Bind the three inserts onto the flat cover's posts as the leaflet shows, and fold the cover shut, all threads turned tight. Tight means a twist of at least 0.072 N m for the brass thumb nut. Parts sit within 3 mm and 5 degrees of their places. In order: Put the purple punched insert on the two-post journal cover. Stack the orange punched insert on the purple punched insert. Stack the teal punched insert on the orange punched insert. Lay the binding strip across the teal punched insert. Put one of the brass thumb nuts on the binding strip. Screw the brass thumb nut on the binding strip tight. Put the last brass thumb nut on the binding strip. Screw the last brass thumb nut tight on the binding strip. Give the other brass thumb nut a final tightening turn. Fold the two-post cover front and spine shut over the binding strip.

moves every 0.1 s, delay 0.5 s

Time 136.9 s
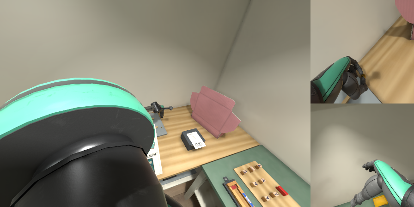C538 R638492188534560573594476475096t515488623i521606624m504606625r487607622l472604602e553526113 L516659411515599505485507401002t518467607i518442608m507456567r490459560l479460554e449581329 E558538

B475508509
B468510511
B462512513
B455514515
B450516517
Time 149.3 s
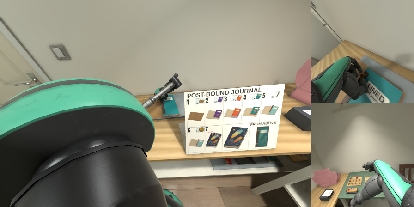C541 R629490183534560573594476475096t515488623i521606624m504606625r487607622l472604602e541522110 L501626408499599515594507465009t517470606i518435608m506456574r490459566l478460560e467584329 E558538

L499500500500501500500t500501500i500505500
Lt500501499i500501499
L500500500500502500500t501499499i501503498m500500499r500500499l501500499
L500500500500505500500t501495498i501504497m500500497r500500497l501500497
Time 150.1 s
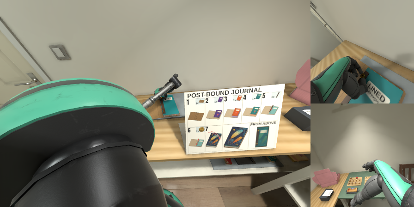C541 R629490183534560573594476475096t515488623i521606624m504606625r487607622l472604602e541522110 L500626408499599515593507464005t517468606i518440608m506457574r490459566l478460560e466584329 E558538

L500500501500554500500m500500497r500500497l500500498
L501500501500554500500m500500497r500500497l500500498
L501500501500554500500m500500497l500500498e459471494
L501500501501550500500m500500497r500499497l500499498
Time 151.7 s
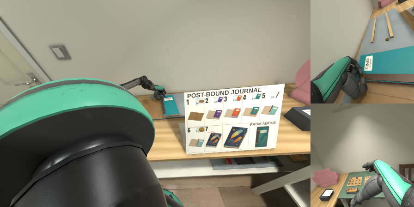C541 R629490183534560573594476475096t515488623i521606624m504606625r487607622l472604602e541522110 L502626408511599491411506456003t518466606i519442608m506455563r490458556l478458551e435564333 E558538

L499500499499477500500t500503500i500497500e477505485
L498500500500466500500t500503500i500496500m500500502r500500502l500501501e471508479
L498499500500461500500t500501500m500501505r500501504l500500503e472502480
L499498499500461500500i499498500m500502507r500499505l500501504e481508480
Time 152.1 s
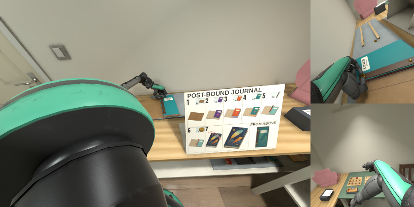C541 R629490183534560573594476475096t515488623i521606624m504606625r487607622l472604602e541522110 L502626409510599489404507472005t518468607i518441608m506455563r490459556l478458551e441564335 E558538

L500500498500460500500m500501507r500501506e493523479
L500500499500458500500m500500506l501502504
L500500499500456500500r500502503
L499500499500453500500r500500502l501501503
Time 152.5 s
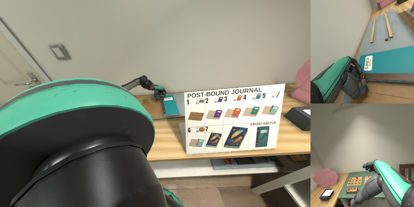C541 R629490183534560573594476475096t515488623i521606624m504606625r487607622l472604602e541522110 L501626409513599493421506439009t518471606i518437608m506455564r490459557l478459552e433566330 E558538

L500500499500449500500r500500502
L500500499500446500500l500500502
L501500499500445501500m500500501
L502501498499445501500
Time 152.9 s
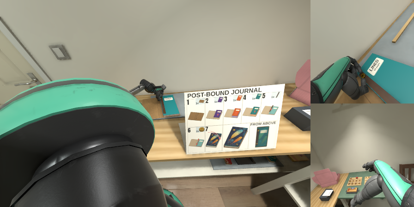C541 R629490183534560573594476475096t515488623i521606624m504606625r487607622l472604602e541522110 L501626408515599503476506403009t518471607i518436608m506457573r490460564l479461557e430575321 E558538

L503501498498445501500
L503500498498453501500
L502501498499471501500
L501502498499486501500
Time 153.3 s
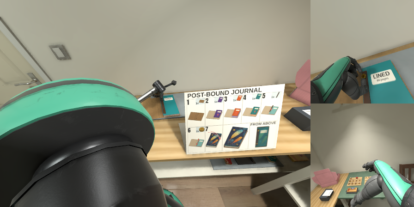C541 R629490183534560573594476475096t515488623i521606624m504606625r487607622l472604602e541522110 L500625408510599514550507414009t518471607i518436608m506457574r490460566l479461559e446586322 E558538

L500501499
hold
Lt499500500
hold
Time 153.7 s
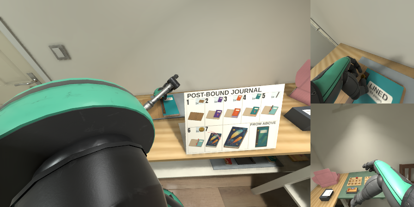C541 R629490183534560573594476475096t515488623i521606624m504606625r487607622l472604602e541522110 L500626408500599516592506461009t518471607i518436608m506457574r490460566l478461560e468588326 E558538

Li501505500
hold
Li500505500
Lt500499500i500503500
L500500500500501500500t501496499i500502499m500500499l500500499
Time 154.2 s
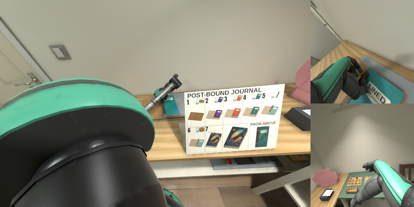C541 R629490183534560573594476475096t515488623i521606624m504606625r487607622l472604602e541522110 L501626408499599516593507465009t517471607i518436608m506457574r490460566l478461560e470587326 E558538

Lt501494498i501504498m500500497r500500497l501500497
L500499501500503500500t501492497i501505497
L499499501500506500500t501495498i501504498m500500497r500500497
L499499501500517500500t501494498i501504498m500500497r500500497l501500497
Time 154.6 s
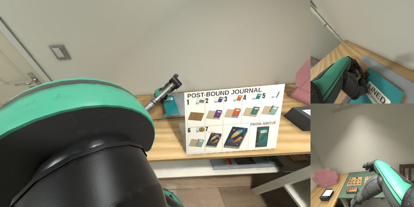C541 R629490183534560573594476475096t515488623i521606624m504606625r487607622l472604602e541522110 L501626408499599515593507465007t517471607i518441608m506457574r490460566l478461560e470587326 E558538

L498500501500535500500m500500497e456501492
L498500501501548500500i501505498m500500497r500500497
L499499502501553500500m500500497r500500497l500500498
L500499502500554500500m500500497l500500498
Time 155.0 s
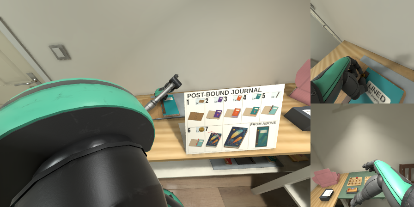C541 R629490183534560573594476475096t515488623i521606624m504606625r487607622l472604602e541522110 L501626408499599515591507460003t518468606i519442607m506457571r490460563l479461557e468587326 E558538

L501499501500555500500m500500497r500499497e450476494
L501499501500554499500i501506497m500500497l500499498
L501499501500551499500
L501499501501547499500
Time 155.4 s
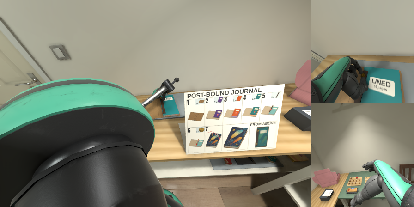C541 R629490183534560573594476475096t515488623i521606624m504606625r487607622l472604602e541522110 L501626408508599513551507415002t518467606i519442607m506457568r490460560l479461554e448586322 E558538

L500499502501543499500m500499499r499498499l500499499
L500498502500539499500
L500498502500538499500
L501499502500539499500
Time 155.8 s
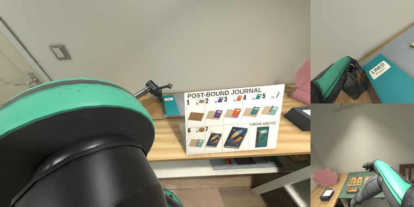C541 R629490183534560573594476475096t515488623i521606624m504606625r487607622l472604602e541522110 L501626408514599502476505403002t518467606i519442608m506457564r490460557l479460552e431575321 E558538

L502499501500540499500m500499500r500499499l500499500
L501498501500532499500t500498499i500503499
L501498501500519499500t500501500i500500501m500501500r500501500l500501500
L500498500i500499500m500501500r500501500l500501500
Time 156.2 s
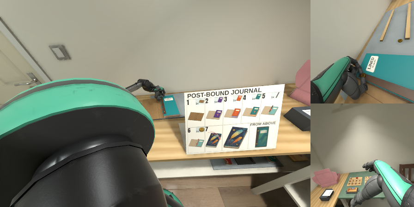C541 R629490183534560573594476475096t515488623i521606624m504606625r487607622l472604602e541522110 L502627408513599495431505428003t518467606i519442608m506456563r490458556l478459551e429568326 E558538

L500498499500498500500t500502500i500498499
L500499499500484500500t500502500i500497499e482503489
L499500499500468500500t500504500i500496500e472513477
L498500498499458500500t500504501e474522469
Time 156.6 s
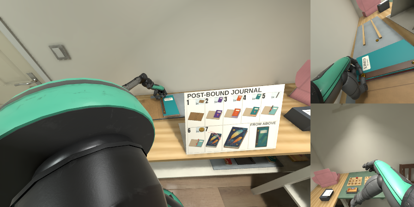C541 R629490183534560573594476475096t515488623i521606624m504606625r487607622l472604602e541522110 L502626408510599488404506472003t519467607i519442608m506455563r490457556l478458551e443568334 E558538

L498499499500455500500t500502500e486530468
L498498500501454500500t499500500i499498500m500500505r500500503l501500501e496529472
L499500500500453500500t499499499m500500506r500501503l501501505
L500500499500452500500m500499507r500501507l501501504
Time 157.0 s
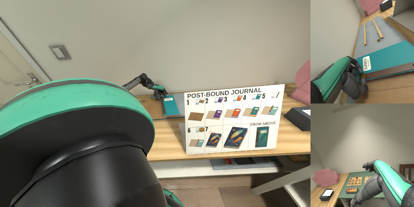C541 R629490183534560573594476475096t515488623i521606624m504606625r487607622l472604602e541522110 L502626408512599491413506452007t518470607i519439607m506456563r490458556l478459551e437570330 E558538

L500500499500449500500t500499500m500500506l501502504
L500500499500447501500m500500505l500501504
L501500498500446501500r500500502l500500504
L502500498500445501500r500500502
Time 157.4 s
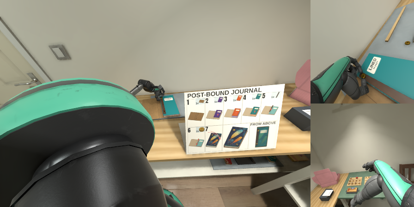C541 R629490183534560573594476475096t515488623i521606624m504606625r487607622l472604602e541522110 L501626408515599500462506408010t518471607i518436608m506456567r490459558l478460552e434581318 E558538

L502500498500445501500r500500502
L503500499499445501500r500500502
L503501499499457501500
L503501499499474502500
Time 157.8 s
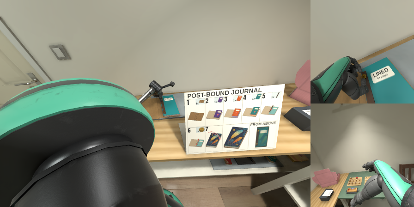C541 R629490183534560573594476475096t515488623i521606624m504606625r487607622l472604602e541522110 L501626408511599511536506407010t518471607i518435608m506456573r490460563l478461558e448591316 E558538

L501502499499489501500
hold
hold
hold
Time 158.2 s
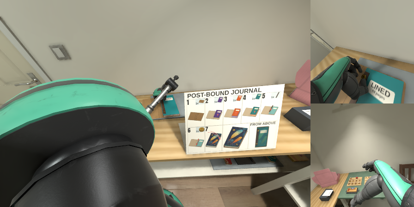C541 R629490183534560573594476475096t515488623i521606624m504606625r487607622l472604602e541522110 L501625408502599516587506451010t517471607i518435608m506456574r490460565l478461559e467593320 E558538

Lm500500501
L500499500500499501500t500495500i500505500
hold
L499500501500500500500t500497500i500505500
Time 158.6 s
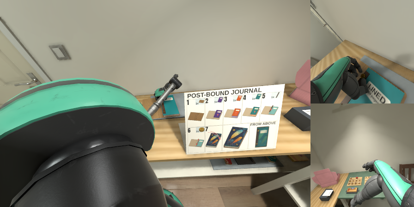C541 R629490183534560573594476475096t515488623i521606624m504606625r487607622l472604602e541522110 L501626408499599516593507464010t518471607i518435608m506456574r490460566l478461559e476591323 E558538

Lt500502499i501505500
L499500500500501500500t500501499i500501499m500500499
L500500500500502500500t501497498i501503498m500500497r500500498l501500498
L500500500500505500500t501495498i501503497r500500497
L500499500500511500500m500500497l501500497
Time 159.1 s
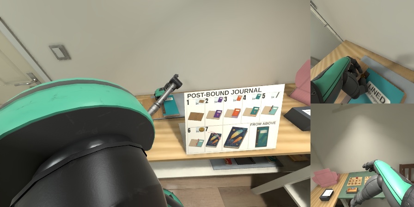C541 R629490183534560573594476475096t515488623i521606624m504606625r487607622l472604602e541522110 L501626408498599516593508465005t518467607i518439608m506456574r490460566l478461559e476590323 E558538

L499499501500527500500t500495498i500505498m500500497r500500497e466506492
L499499502500544500500m500500497r500500497l501500498
L498500501500553500500i500504499m500500497l500500498
L499500501500554500500i501505498m500500497r500500497l500500498
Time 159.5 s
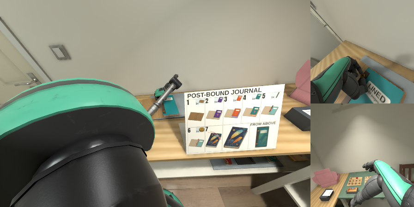C541 R629490183534560573594476475096t515488623i521606624m504606625r487607622l472604602e541522110 L501626408498599516593507463004t518468606i519441607m506456573r490460565l479461558e475591322 E558538

L500500501500554500500t500495498m500500497l500500498e446486492
L501499502500554499500i501507498m500500497r500499497l500499498
L501500501500554499500t500495498m500500497l500499498
L501500501500552499500i501507497r500499498l500499498
